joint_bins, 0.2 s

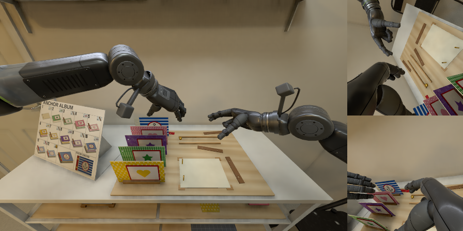R joints 82 67 -57 117 94 -45 72, 490 -144 1104, 0 87 -50, 100 0 0, 96, tips 15 -12 123, 24 105 124, 6 106 125, -10 40 67, -22 39 60. L joints 130 32 -96 98 104 -60 -32, 517 41 1128, 54 16 -82, -4 99 16, 96, tips 15 12 123, 21 -106 124, 4 -106 125, -13 -107 122, -28 -104 102. Torso joints 230. Base. Head 1 23. Camera 142 -1 1343, 87 2 -49, 2 -100 0

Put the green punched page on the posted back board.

128 128 128 129 127 128 129 255 128 128 128 128 128 128 128 128 128 128 128 128 128 128 128 128 129 128 129 128 128 128 255 128 128 128 128 128 128 128 128 128 128 128 128 128 128 128 128 150 118 133 128 128
